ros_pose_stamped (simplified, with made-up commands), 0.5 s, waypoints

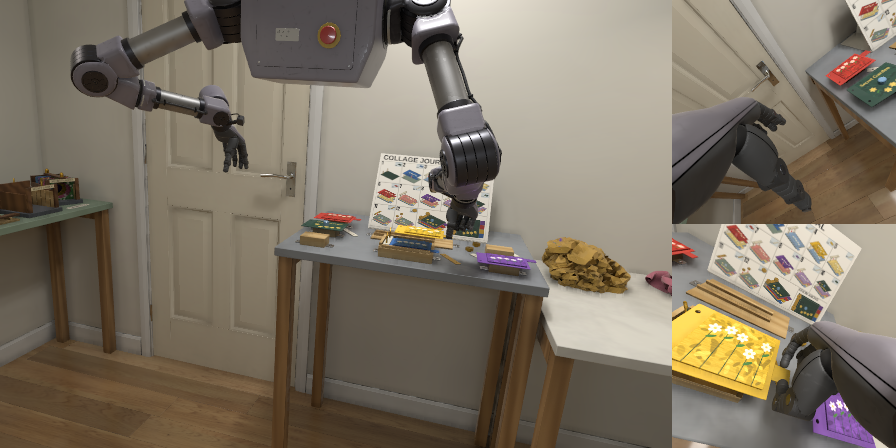R 287 -337 77, 4 13 -99, 99 -15 1, 8, tips 15 29 108, 22 60 110, 5 44 67, -12 41 60, -27 39 54. L 291 342 216, 0 0 -100, -100 0 0, 96, tips 15 12 123, 26 -105 124, 5 -106 125, -16 -106 122, -40 -102 103. Base. Camera -985 -314 400, 94 23 -24, 26 -96 7
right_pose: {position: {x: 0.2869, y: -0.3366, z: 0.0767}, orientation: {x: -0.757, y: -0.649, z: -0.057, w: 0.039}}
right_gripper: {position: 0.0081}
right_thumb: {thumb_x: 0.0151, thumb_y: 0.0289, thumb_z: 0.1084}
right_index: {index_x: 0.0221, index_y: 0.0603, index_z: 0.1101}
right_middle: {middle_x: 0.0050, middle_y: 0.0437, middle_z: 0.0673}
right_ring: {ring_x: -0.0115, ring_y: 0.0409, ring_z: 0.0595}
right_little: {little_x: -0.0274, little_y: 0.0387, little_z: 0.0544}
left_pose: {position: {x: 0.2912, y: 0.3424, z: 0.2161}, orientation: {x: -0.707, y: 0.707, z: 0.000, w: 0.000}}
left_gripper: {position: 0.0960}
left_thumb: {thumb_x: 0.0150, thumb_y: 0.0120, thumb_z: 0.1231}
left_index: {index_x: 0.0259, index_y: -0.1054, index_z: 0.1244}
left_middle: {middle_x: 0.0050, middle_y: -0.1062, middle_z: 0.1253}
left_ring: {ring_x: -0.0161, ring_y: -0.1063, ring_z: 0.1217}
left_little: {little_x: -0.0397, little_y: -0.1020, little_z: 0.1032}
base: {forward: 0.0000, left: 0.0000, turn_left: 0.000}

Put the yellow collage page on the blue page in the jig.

right_pose: {position: {x: 0.2963, y: -0.3196, z: 0.0756}, orientation: {x: -0.757, y: -0.649, z: -0.057, w: 0.039}}
right_gripper: {position: 0.0000}
right_thumb: {thumb_x: 0.0156, thumb_y: 0.0329, thumb_z: 0.1071}
right_index: {index_x: 0.0211, index_y: 0.0543, index_z: 0.1071}
right_middle: {middle_x: 0.0050, middle_y: 0.0437, middle_z: 0.0679}
right_ring: {ring_x: -0.0115, ring_y: 0.0410, ring_z: 0.0594}
right_little: {little_x: -0.0272, little_y: 0.0390, little_z: 0.0550}
left_pose: {position: {x: 0.2912, y: 0.3425, z: 0.2161}, orientation: {x: -0.707, y: 0.707, z: 0.000, w: 0.000}}
base: {forward: 0.0000, left: 0.0001, turn_left: 0.000}
